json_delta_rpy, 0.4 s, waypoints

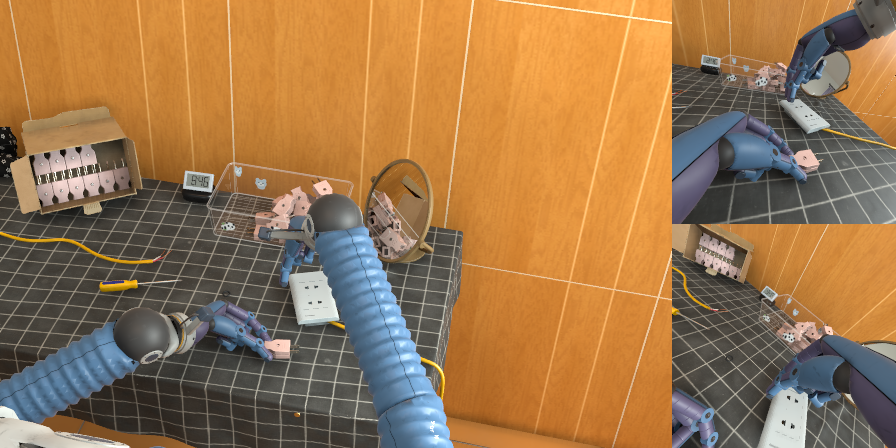R 807 -260 684, -9 26 -96, 96 28 -2, 0, tips 16 36 144, 15 51 143, 6 36 77, -10 35 58. L 691 -253 624, 15 -80 -58, -98 -21 4, 10, tips 16 -22 144, 15 -59 143, 6 -35 76, -9 -33 64. Camera -521 -616 1936, 76 15 -64, 22 -97 3

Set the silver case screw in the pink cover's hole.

{"right": {"position": {"x": -68.3, "y": -15.8, "z": -10.0}, "rotation": {"roll": 1.3, "pitch": 1.8, "yaw": -6.0}, "thumb": {"thumb_x": -0.7, "thumb_y": 8.6, "thumb_z": -0.7}, "index": {"index_x": 1.3, "index_y": -9.5, "index_z": -4.0}, "middle": {"middle_x": 0.2, "middle_y": -0.6, "middle_z": -2.7}, "ring": {"ring_x": 0.0, "ring_y": 0.0, "ring_z": -0.1}}, "left": {"position": {"x": -1.1, "y": 0.2, "z": -0.8}, "grip": 0.00, "thumb": {"thumb_x": -0.9, "thumb_y": -3.0, "thumb_z": -0.7}, "index": {"index_x": 0.2, "index_y": 5.1, "index_z": -0.8}, "middle": {"middle_x": 0.3, "middle_y": 0.2, "middle_z": -1.5}, "ring": {"ring_x": 0.0, "ring_y": 0.2, "ring_z": 0.2}}}
